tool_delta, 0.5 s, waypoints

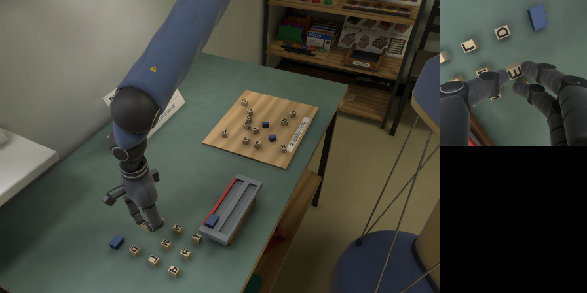R -215 728 550, -3 100 1, -60 -2 80, 9, tips 0 -17 175, 15 19 179, -15 9 175. Camera 797, -3 66 75, 100 4 0

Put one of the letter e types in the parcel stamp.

R425460448510495502491t500508497i500487496m500500500
